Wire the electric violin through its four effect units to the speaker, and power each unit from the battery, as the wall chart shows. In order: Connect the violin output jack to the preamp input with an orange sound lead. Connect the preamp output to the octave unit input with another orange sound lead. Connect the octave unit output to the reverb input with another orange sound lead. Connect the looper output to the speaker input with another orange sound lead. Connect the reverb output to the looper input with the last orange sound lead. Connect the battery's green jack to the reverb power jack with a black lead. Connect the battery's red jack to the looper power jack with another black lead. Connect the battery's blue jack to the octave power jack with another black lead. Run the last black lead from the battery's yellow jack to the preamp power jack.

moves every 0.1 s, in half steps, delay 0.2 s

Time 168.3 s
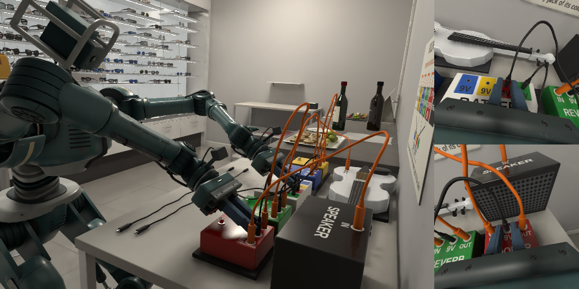C512 R525574388575551458451500413018e433510369 L560574449570551450442500418018e491527543

R450476520511490526500e462474477 L462478528515506522500
R443474519510482525500 L458476535515510522500
R439472518511476523500 L454472540517516520500
R439470518511472523500 L453470544517520520500
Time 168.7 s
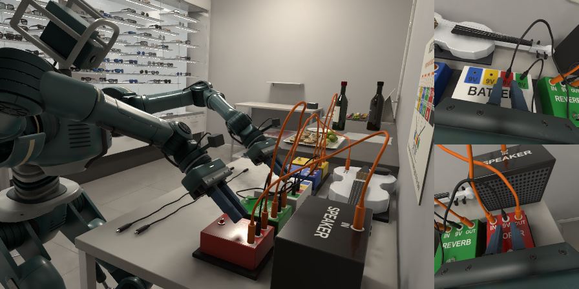C512 R516570392567566466455499411018e428507365 L553570454561565454440500420018e489519545

R438474512508470524500 L453472544517522520500
R440480508506470524500 L454476542517522517500
R442486499503472524500e449494476 L458484538518522516500
R443490495500472524500e456498480 L462488536519522514500
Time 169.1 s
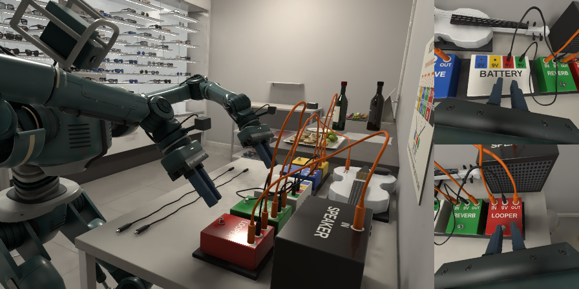C512 R503564395560579484474499403018e415504358 L543565464545578456429501430018e484513554

R447494493500472524500e462504480 L464492532521522516500
R447496493500470524500e465506482 L465492530519522514500
R446494492500470524500 L465494530519522514500
R444494493500470524500 L464494532522522514500
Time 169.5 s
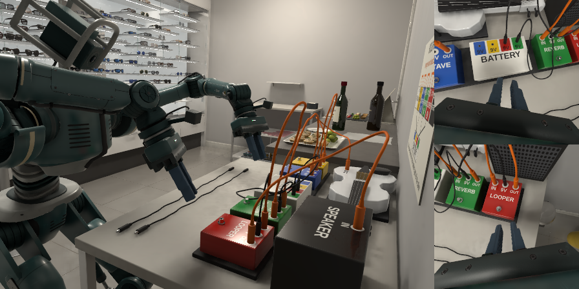C512 R491562394547588495496497400018e405503353 L535562471529588462418502442018e482512558

R446494495500472524500 L465494530521522513500
R447494493500472524500 L468494527519520512500
R457494494500478518500 L474496523515514510500
R470498495499484513500 L482496514512510508500e497488495
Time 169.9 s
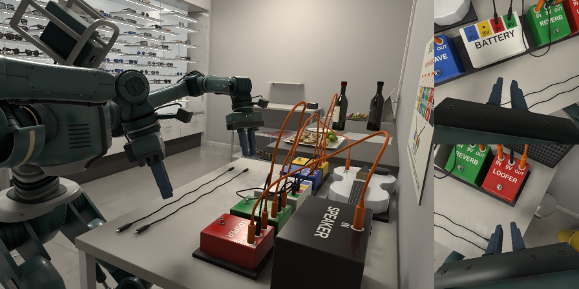C512 R479560393532595504518498402018e399505350 L528560478515595472410501457018e481511559

R484500497499492507500 L492498509e498490496
L497500503501502501500
hold
hold
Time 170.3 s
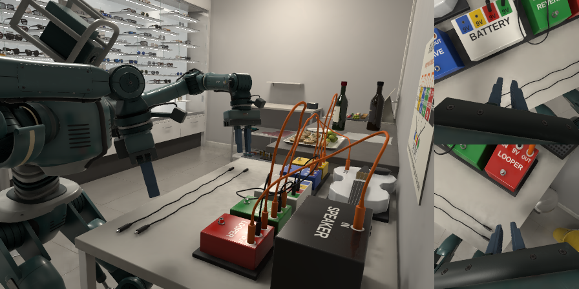C512 R473560392523597507528500404018e396506349 L525560481509597478407500462018e481509558

L500500500
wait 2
B500503498
B499508496
B499513494
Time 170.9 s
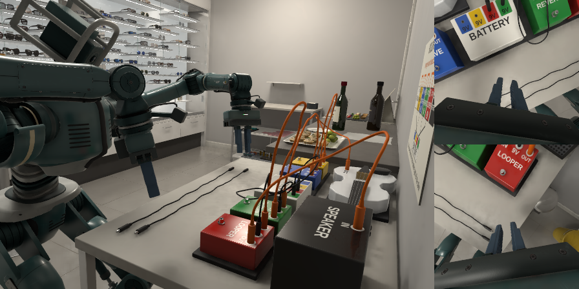C512 R473560392523597506528500404018e396506349 L524560481509597478407500463018e481509559

B499518491
B499522489
B498526487
B498530485
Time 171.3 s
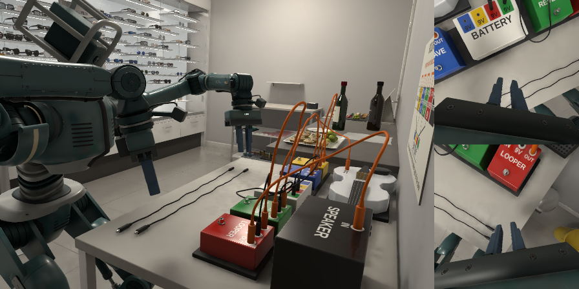C512 R473560395523597506526500403018e395506354 L526560484509597477407500464018e483509562

B498533483
B498534483
B497536482
B497537481
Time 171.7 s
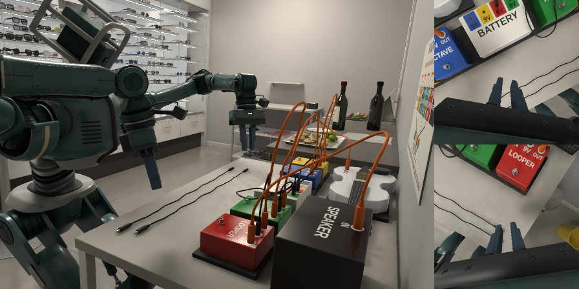C512 R473560403524597505522500402018e393506365 L529560489508597477405500468018e490509569

B498538481
B498537481
B498537482
B498535483
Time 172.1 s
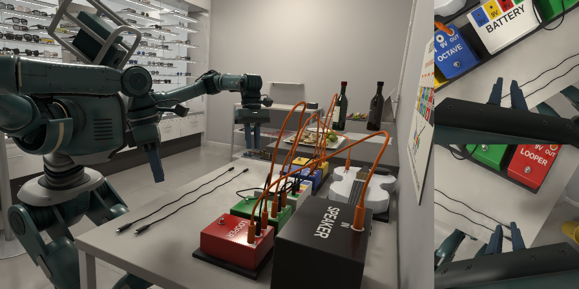C512 R473560414524597504516500401018e391506380 L534560497507597477404500474018e499509579

B498533484
B498529485
B498526486
B498522488
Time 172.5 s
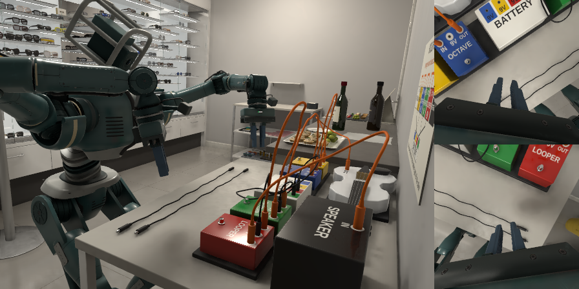C512 R474560424524597502511500401018e390506395 L539560504505597476402500479018e509509587

B499518491
B499513494
B499508496
B499504498
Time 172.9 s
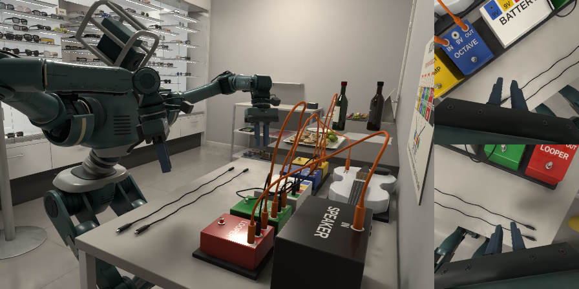C512 R474560431524597501507500400018e390506404 L542560508504597476402500482018e515509592

hold
hold
R498502496497496503500 L497502503503502500500
R495506493496490507500 L496504507507506498500
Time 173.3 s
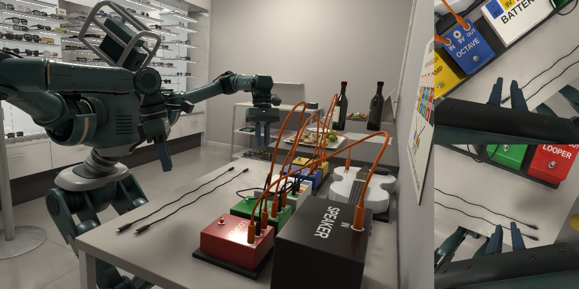C512 R474560432524597501507500400018e390506407 L543560509504597476401500483018e517509594

R492510488494484513500 L494510513513512498500
R490512481491478516500 L491514519518516497500
R489514479488474519500 L490516523524520497500
R487516478487472521500 L489516525525520496500
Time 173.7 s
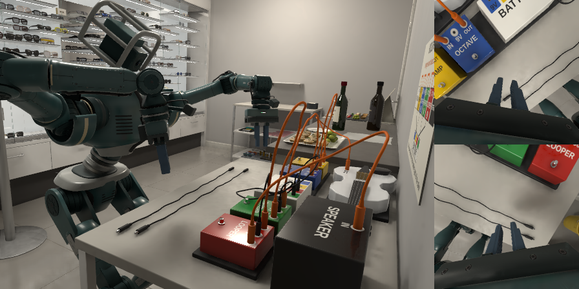C512 R473561430517598499516497401018e391506407 L542561511504598482401502489018e516508593

R487516478487472521500 L489516525525520496500
R489516477487472521500 L487516526525522496500
R489516477487472521500 L486516525524522497500
R487516478487472521500 L489516525524520497500
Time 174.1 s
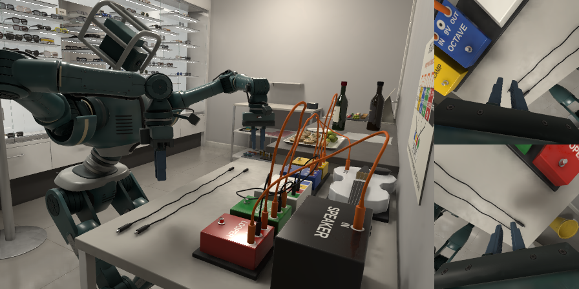C512 R471564425504600493536492407018e396506407 L540565516506600500400506505018e517507590

R487514478487472521500 L489516525525520496500
R489514477487474521500e520492507 L489516525525520496500
R490516478487474521500e520492507 L489514525524520497500
R490514478487472518500e519496506 L489514525524520497500
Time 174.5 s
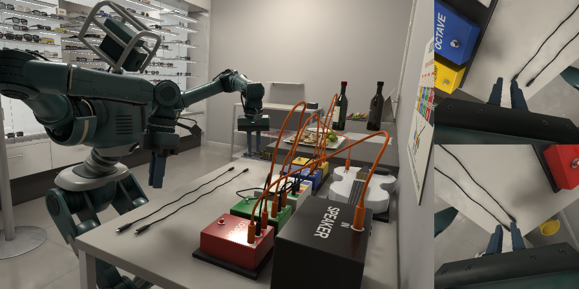C512 R468568420491598483556491418018e401505408 L538568522511598517403507522018e517506587

R487514478488472519500 L489516525525520496500
R487516478487474521500 L490518523522520496500
R490520478487474521500 L490526520521518497500
R490526481488476519500 L491534519520516496500
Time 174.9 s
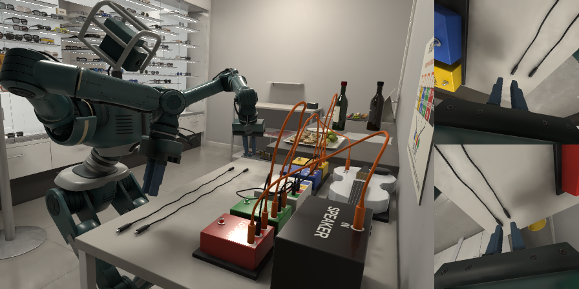C512 R465571416482594471573493432018e405504409 L535571527517593532407505537018e517505584

R491538484490480515500 L492538515515514498500e502504483
R494546486492482512500 L495540512513510498500
R495540490495488509500 L498532509508508499500
R497526495498492506500 L498520506504504498500
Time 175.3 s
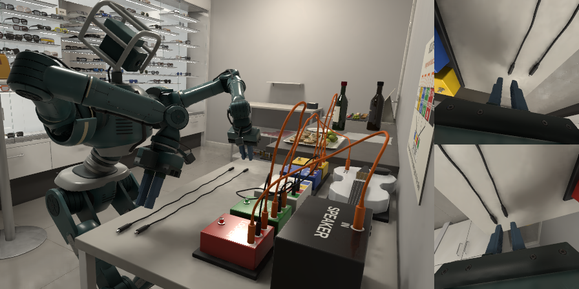C512 R464578412476588460584498445018e409506410 L534578531523588541412501548018e517506581

R498512496 L499510504
L499504501
L500502500
R500500500
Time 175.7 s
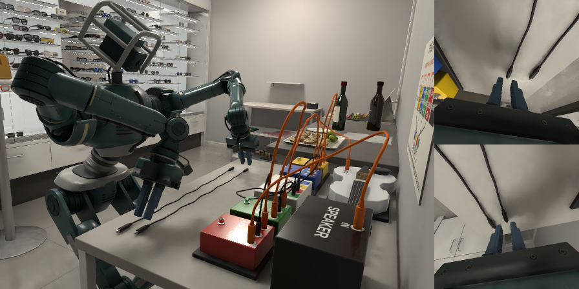C512 R463583410475587457587501450018e411508410 L533582532526587543414501550018e518507579

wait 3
R499506499 L500504503501502501500
R500512497 L500512506
R498520496 L499520507500502500500
R500524497499498499500 L499524507
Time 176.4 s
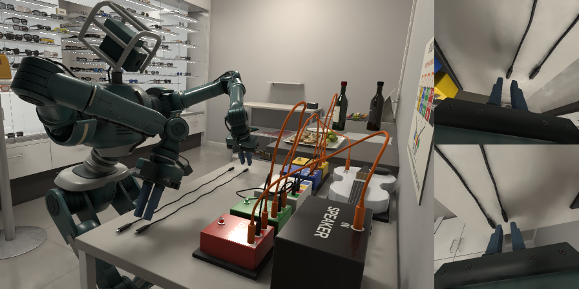C512 R463583410475587457586500450018e411509410 L533583532525587543414500551018e518508579

R500524497e501518493 L502524504
R500524500e502526491 L501524501
R500520500 L500520500
R500514500 L500514500
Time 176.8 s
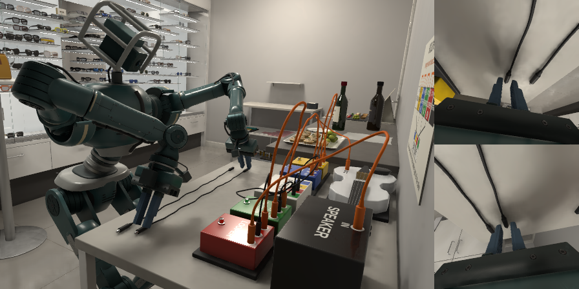C512 R463588410475587456587500450018e411511409 L533587534526587543414500551018e519510580

hold
R500508500 L500506500
R500508500501500501482 L500506500500500500482
hold
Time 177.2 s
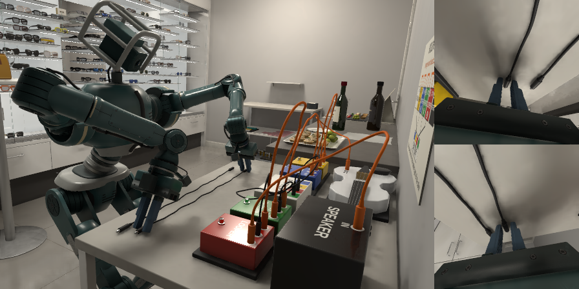C512 R463590409475586456587499450018e412514408 L533590534526587543414500551018e519511579

hold
hold
hold
R500500500 L504496498
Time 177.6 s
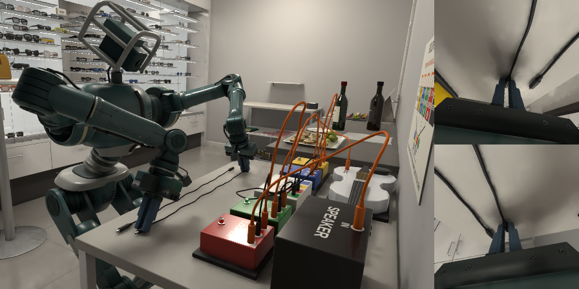C512 R463590409475586456587500450009e412514408 L533590534526586543414500551009e519511579

R500490500 L503486497
R503472503501502499500 L504468498496498502500
R509456508504504496500 L504454501495494503500
R519452514509510492500 L513450501489486503500
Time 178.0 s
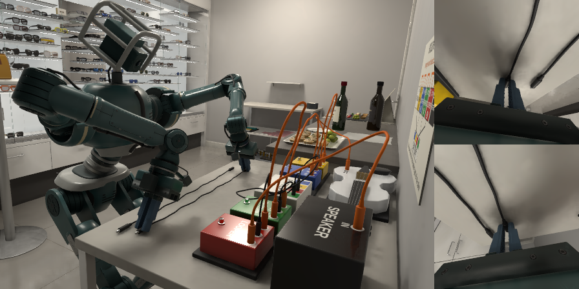C512 R463589409475586457587500450009e412513408 L534589533526587543414500551009e519511579

R529454518512516489500 L520454502483480504500
R535458521515520486500 L526458504479476506500
R538458523516522485500 L527460505478476507500
R540458525517522483500 L527460505478476507500
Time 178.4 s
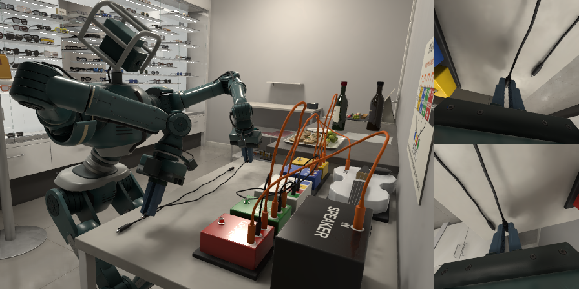C512 R467580412477590463583499444009e411510409 L536579534520590538410502543009e518508585

R540460525517522483500 L527460505476474506500e491494535
R540460525517522483500 L527460505476474506500
R540460525517522483500 L529460504476474506500
R540462525517520483500 L529464504479476506500
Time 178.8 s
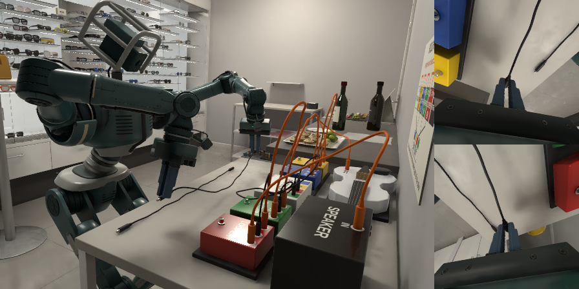C512 R475571417483596479572497431009e412509410 L542570535509597525403503525009e516507593

R543462527517522483500 L529464504478474504500
R544472531514522481500 L524472503477474501500
R545480537513522479500e509492508 L523480499479474497500
R545490543510522480500 L520490496480474496500
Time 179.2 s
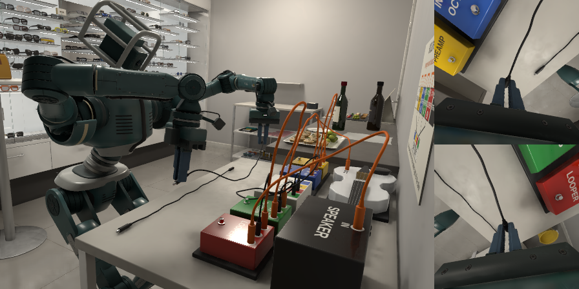C512 R484562423493600493560499420009e414507411 L548562535502600509400501506009e515508599

R548494548509524478500 L518494495478472494500
R550496549506524478500 L517496496478472491500
R548496548506524478500 L517496496478472491500
R548496548507524477500 L518496495480474493500
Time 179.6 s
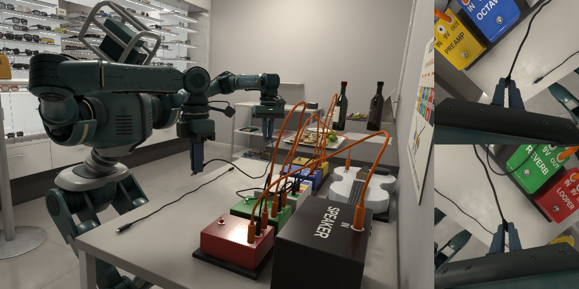C512 R494559432507600501545498411009e417506413 L552559534504600493401503485009e513510604

R548496548509524478500 L518498495480474493500
R550496547509524478500 L518498495478472494500
R551496548507522477500e518488516 L517496496478472494500e489504525
R548496548506522478500 L517496496480472493500
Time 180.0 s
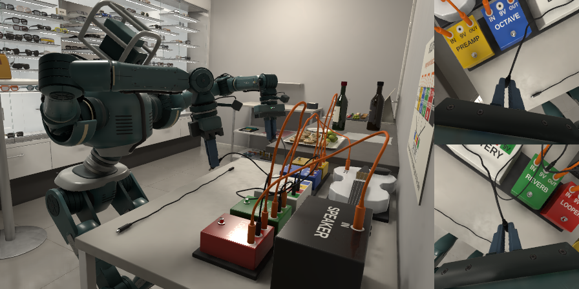C512 R504558442523597503528496404009e420505415 L556558533512597480406505465009e512512610

R548496548506524478500 L517494493478472491500
R554498545506522476500 L518498486480474490500
R561498543504520474500 L520498478479476487500
R565500541500520473500 L522500466482478484500
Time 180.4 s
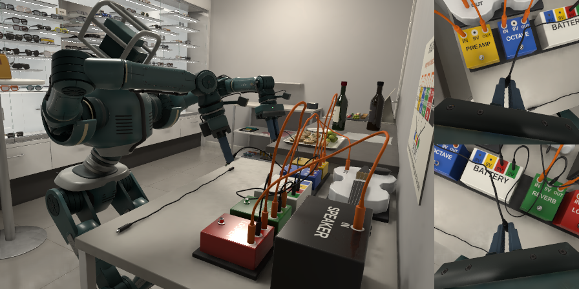C512 R515558452539592502510498401009e425503419 L559557532523592468416502446009e509514615

R569500540498518472500 L523502456482478481500
R572500537498518472500 L521504449480478480500
R572502537498518472500 L521502449480480480500
R572502537497516473500e547498555 L521502449480480480500
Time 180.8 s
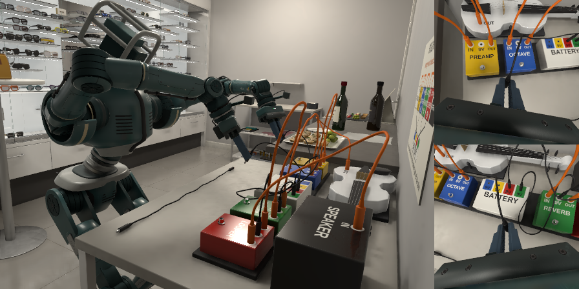C512 R529558461556583496495499400009e433502426 L564558525539583460427502432009e510515615

R571504534495516472500 L521504449482480478500
R570508527495512472500 L524508449482484478500
R565514517495508472500 L525514450483490480500e518504465
R558520506495506472500 L526522453483494480500e519514466
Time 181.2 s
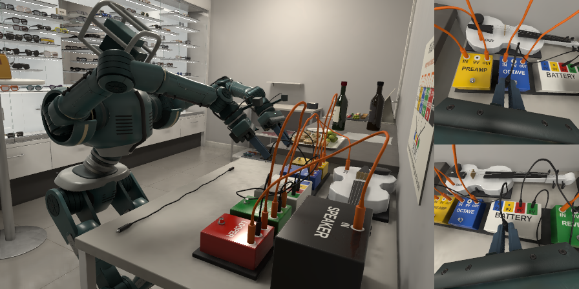C512 R544558469570570487483499402009e444502437 L568558514557570456438501422009e513514609

R551522500496502475500 L524526457485498478500e519524469
R537518498495500482500 L521520470489500482500
R523512499497500489500 L514512481494500489500
R510504498498500493500
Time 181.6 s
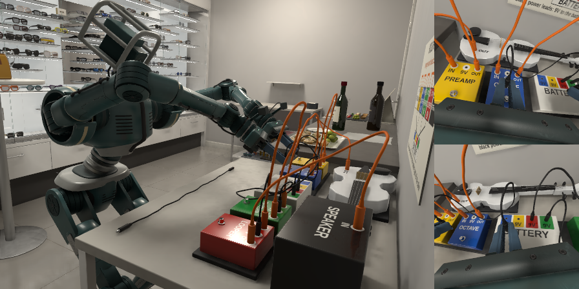C512 R557562472582555482479500402009e451508444 L573563503568555452442500419009e517517602

R504502498 L503502497499500499500
hold
hold
hold
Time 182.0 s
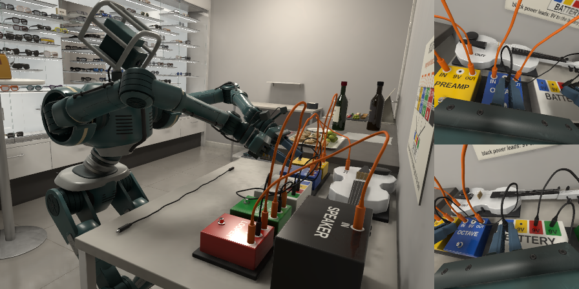C512 R560564472585550482479500402009e453511444 L575564501570550450442500419009e518520600

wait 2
R513504498 L509502492
R527508494 L522506485
R542516492 L535510475
R549518490 L542512471
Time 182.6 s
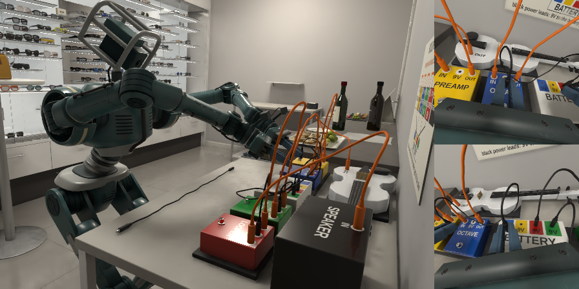C512 R561564472585550482479500402009e453512445 L576564500571550450442500419009e518520599

R541518490 L537514474
R527518494 L526516483
R513518498 L512516492e505504483
R506520500 L504518498
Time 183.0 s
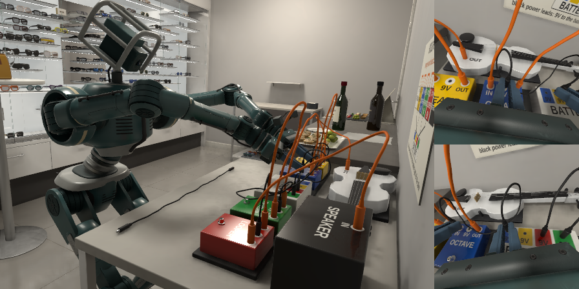C512 R570568470584550482479500402009e458519450 L584567494570550450442500419009e521521591

R501518499 L500518500
R500518500e503504505 L500520500
R499520501 L500520500
R500522500 L500522500
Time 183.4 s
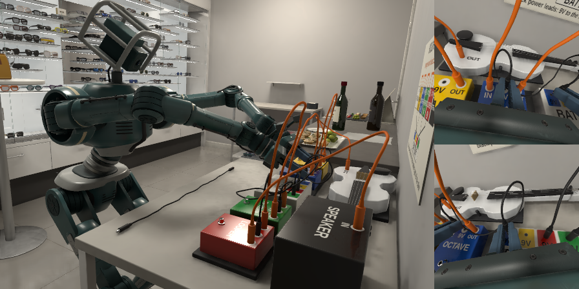C512 R572572469585550481479500402009e459522451 L585571493570550450442500419009e521523589

R500532500 L500530500
R500536500 L500536500
R500540500 L500542500
R500542500 L500544500
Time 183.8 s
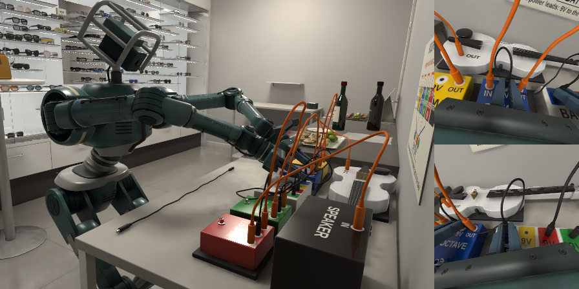C512 R572574469586548481479500402009e459523452 L585573493571548449442500419009e522525589

R500536500
L501540501506500508500
hold
hold
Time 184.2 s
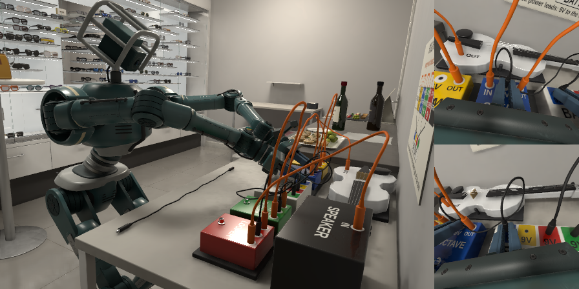C512 R572575469586547481479500402009e460525452 L585574493572546448442500419009e522527590

R500518500 L501520499
R500504500 L501504499e498478493
R500498500 L501498499e498478493
L501500499
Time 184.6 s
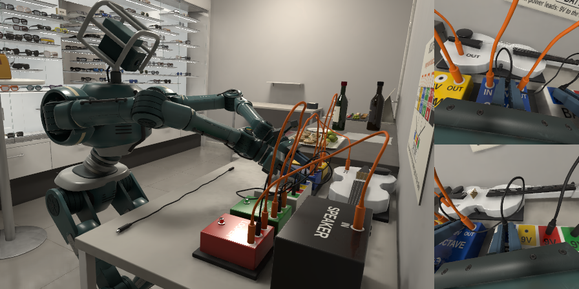C512 R572575469586547481479500402009e460525451 L585574493572547449442500419009e522527590

R500496500
hold
hold
R500502500 L500494500
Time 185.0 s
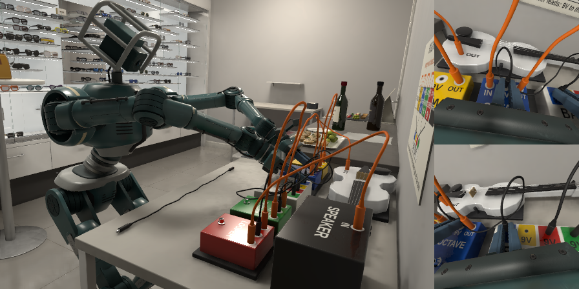C512 R572575469585550482479500402009e459524452 L585573493570550450442500419009e522524589

R500506500 L500490500
R500508500 L500490500
L500492500
hold
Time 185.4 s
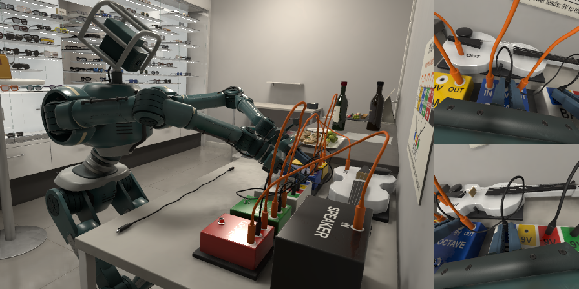C512 R572575469585550481479500402009e459524452 L585572493570550450442500419009e522524589

L504500498
L508502494
L511504491
L514504491
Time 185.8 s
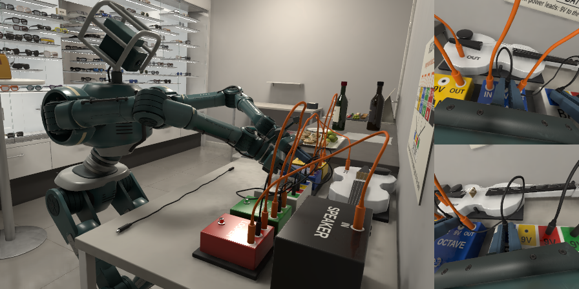C512 R572575469585549481479500402009e459524452 L586571493571550450442500419009e522523589

L515502489
L515500489
L514502491
L508502494
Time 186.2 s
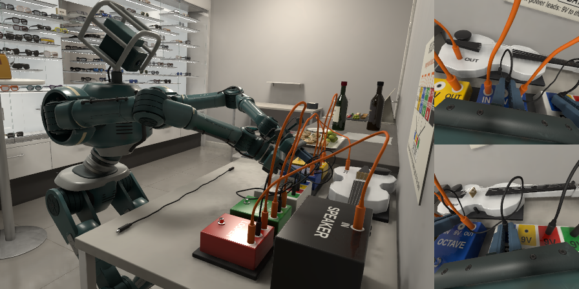C512 R572575469585549481479500402009e459524452 L588571491571550450442500419009e522524586

L501500499
L492496506
L485496511
L482500514e497496519
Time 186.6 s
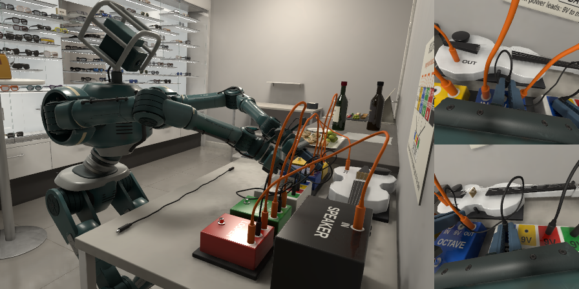C512 R572575469585549481479500402009e459524452 L590572490570550450442500419009e522524584

L485502514e497494516
L489502509
L493502505
hold
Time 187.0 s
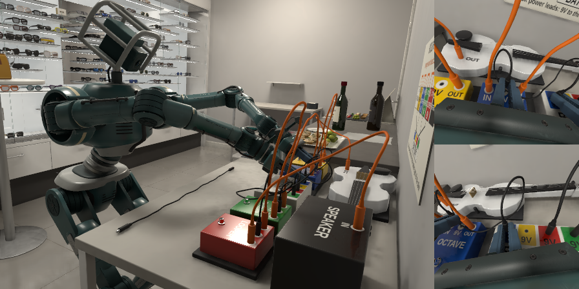C512 R572575469585549481479500402009e459524452 L586571493571550450442500419009e522523588

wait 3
L501502499
L501504499
L500504500
L499504501
